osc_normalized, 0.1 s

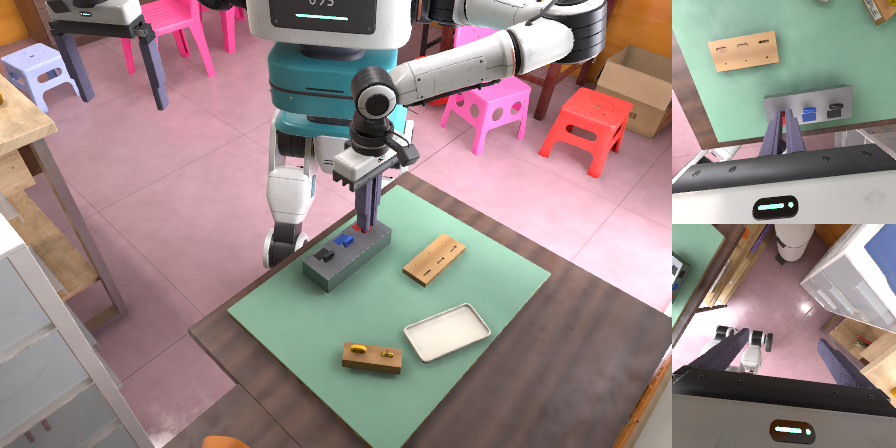R 389 -297 270, 0 0 -100, 0 -100 0, 128. L 415 136 79, 1 0 -100, 84 -55 1, 7. Base. Camera 1078 211 728, -70 -14 -70, -19 98 0

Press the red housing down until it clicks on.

[0.000, 0.000, 0.000, 0.000, 0.000, 0.000, -1.00, 0.000, 0.000, 0.050, 0.000, 0.000, 0.000, 0.86, 0.000, 0.000, 0.000]
